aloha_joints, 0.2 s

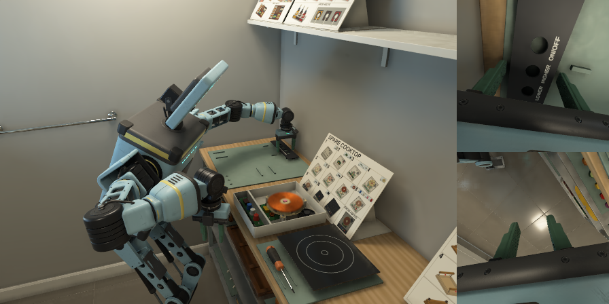R joints 150 73 -113 134 -76 90 -33, 352 -309 151, -1 1 -100, 100 5 -1, 44. L joints 120 71 -107 53 100 -80 -80, 471 685 31, -1 -1 -100, -87 -50 1, 82. Torso joints 409. Base. Camera 660 -1142 855, -26 87 -42, 96 26 -4
[2.092, 1.243, -1.876, 0.920, 1.747, -1.396, -1.394, 0.74, 2.625, 1.272, -1.974, 2.344, -1.322, 1.567, -0.579, 0.40, 0.409, 0.000, 0.000, 0.000]

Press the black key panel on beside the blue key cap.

[2.092, 1.244, -1.876, 0.921, 1.747, -1.396, -1.394, 0.53, 2.625, 1.272, -1.974, 2.345, -1.322, 1.567, -0.579, 0.40, 0.409, 0.000, 0.000, 0.000]
